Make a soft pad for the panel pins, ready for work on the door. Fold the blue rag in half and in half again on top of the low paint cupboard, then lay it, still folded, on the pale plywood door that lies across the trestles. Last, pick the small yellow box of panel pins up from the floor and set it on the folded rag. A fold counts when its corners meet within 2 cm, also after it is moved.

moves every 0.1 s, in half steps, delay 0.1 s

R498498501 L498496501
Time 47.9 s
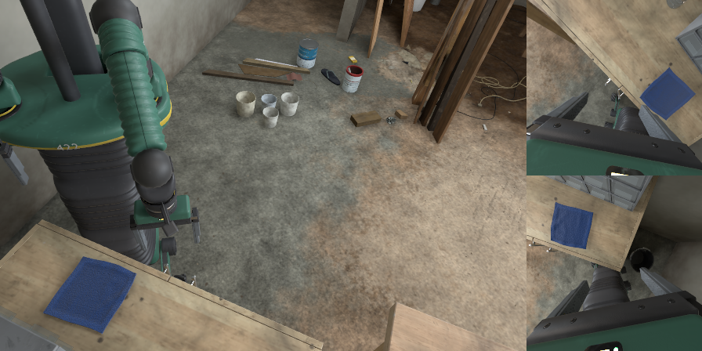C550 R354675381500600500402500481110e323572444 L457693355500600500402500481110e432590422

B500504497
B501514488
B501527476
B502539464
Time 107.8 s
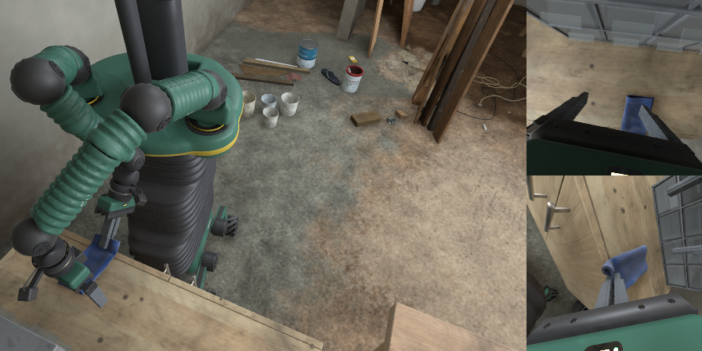C550 R401737375471576442466435432005e393613402 L406717334501600502413500550110e452612384

R496478498534500484500 L596450507501484504500
R496478498534500484500 L598456518501482504500
R495476494534500484500 L598460524502480506500
R495474488532500482500 L599460525501480507500
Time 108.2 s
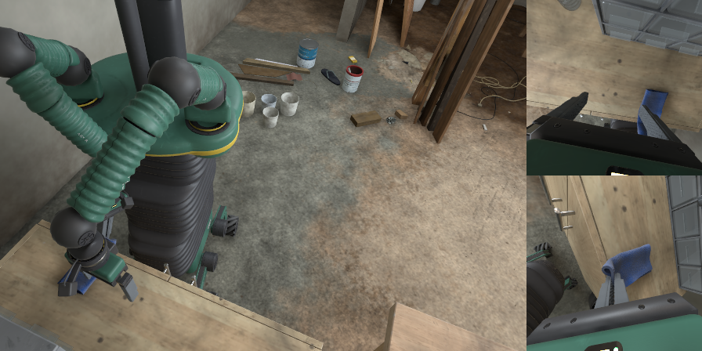C550 R400733374480589460461455420005e380601407 L426706335498600503408497540110e466600390

R492474478532498482500 L599460525501480507500
R486474472531498484500 L597462527502480506500
R484472469531498484500 L597462527502480506500e552472545
R484474469534498484500 L596462525502482506500e548476546
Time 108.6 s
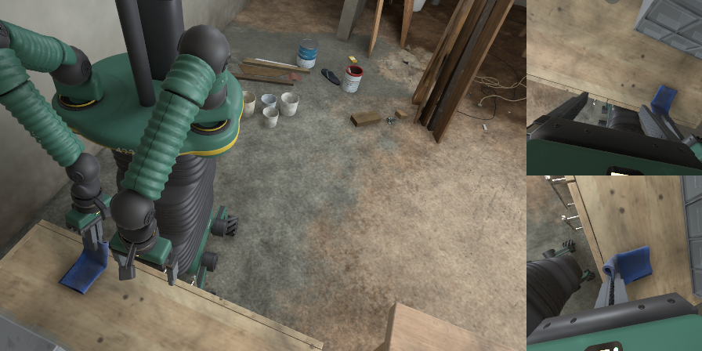C550 R398727369491598481457479412005e367597410 L448699340492600502404491526110e479590400

R485476471534496484500 L592464523501482504500e538480544
R485480471534494484500 L582468521501484504500
R487484469534494484500 L558476515501488504500
R487490466532494485500 L536484511501492502500
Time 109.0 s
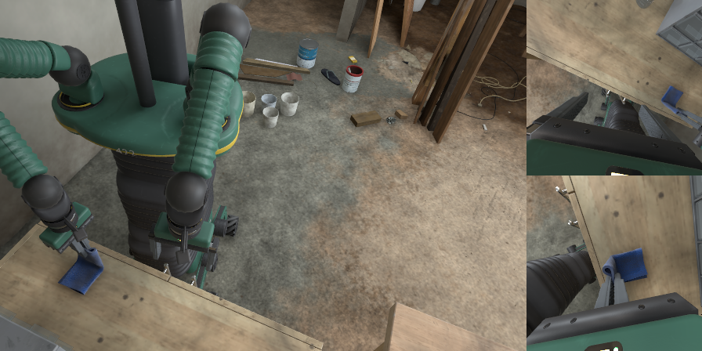C550 R395722362502600505458505409005e351608406 L467692344487599501402487513110e487584411

R483500462523494490500 L517492507
R483510459513494494500
R484522463504494499500
R488530471500494500500
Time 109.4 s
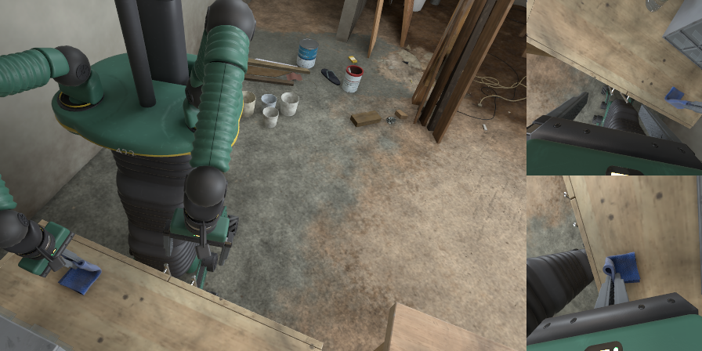C550 R392722353510597523463525411005e349622399 L472690345486599501401486510110e489583413

R489534478498496501500
R493536482496496501500
R494530487
R495524491496498501500
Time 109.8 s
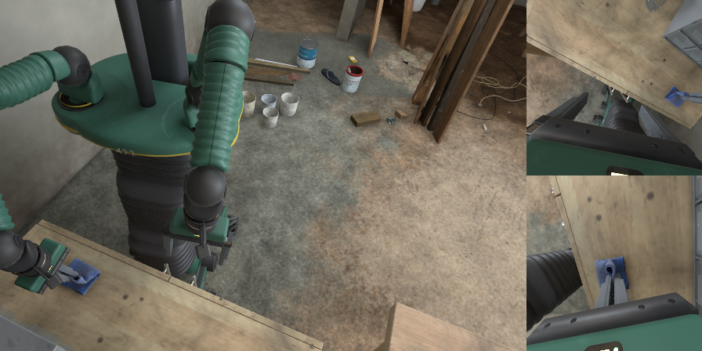C550 R390730348509597523466524409005e352629396 L472690345486599501401486510110e488583413

R496512495
hold
hold
hold
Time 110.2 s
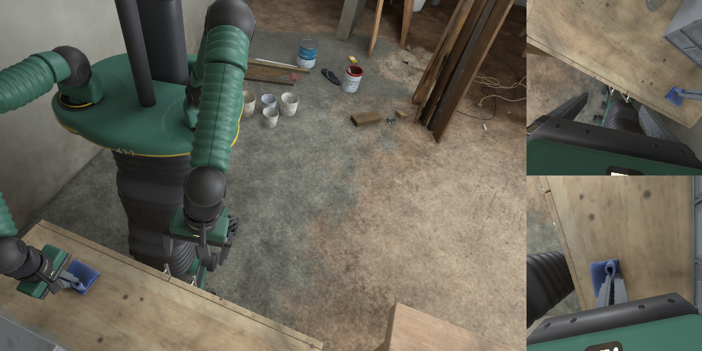C550 R389733346508597521466522409005e352632395 L472690345486599501401486510110e488584413

hold
hold
L497496503
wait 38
R502488509498500501500
R506478516
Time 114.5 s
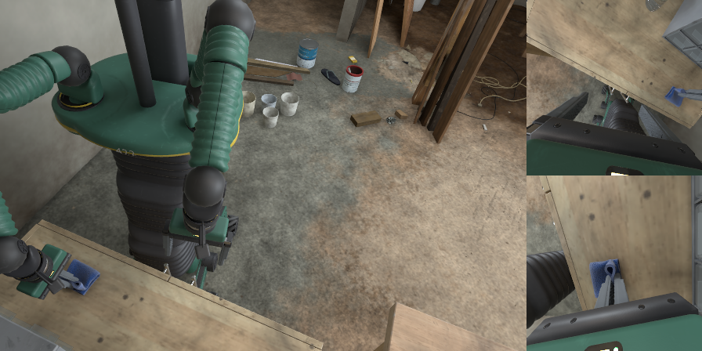C550 R389733346508597521466522409005e352631395 L472690345486599501401486510110e488583413

R510476526494498502500e488470513 L498496504
R511480531493498501500
R507496520497500500500
R502510506503500497500
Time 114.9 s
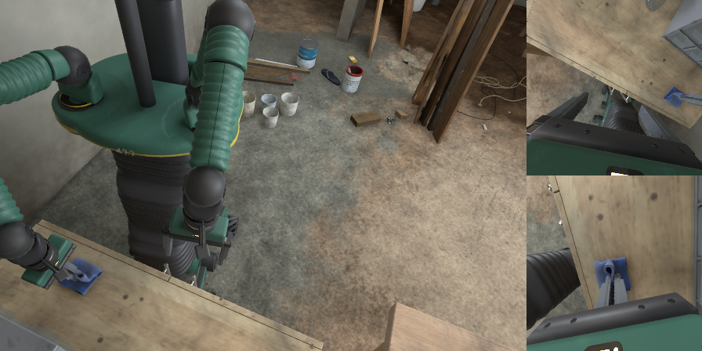C550 R391730349506598518466519408005e350625398 L472690345486599501401486510110e488583413

R495518494506498498500
R494516490506498498500
R495508494504500499500
hold
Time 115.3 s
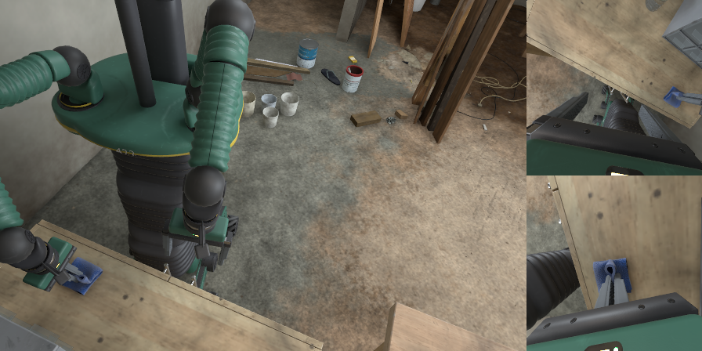C550 R391733350508598520467522408005e351629396 L472690345486599501401486510110e488583413

hold
hold
R498498501500500500519
hold
